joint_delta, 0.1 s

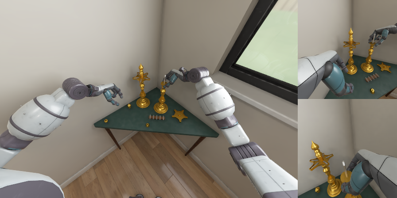R joints 45 27 -27 99 52 -65 40, 752 -50 305, -5 63 -78, 100 9 1, 27, tips 21 25 153, 22 89 154, 8 56 78. L joints 19 56 -11 124 61 -61 40, 567 247 293, -3 -47 -88, -100 8 -1, 26, tips 22 -26 153, 22 -90 155, 9 -55 92. Torso joints 547. Base. Head 6 48. Camera 135 8 805, 66 7 -74, 10 -100 0

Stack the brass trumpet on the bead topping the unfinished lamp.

R499504495501500506502486t500502499i500498500m500500500 L500500500500500500500499t500500500i500500500m500500500 B500500500 E500500
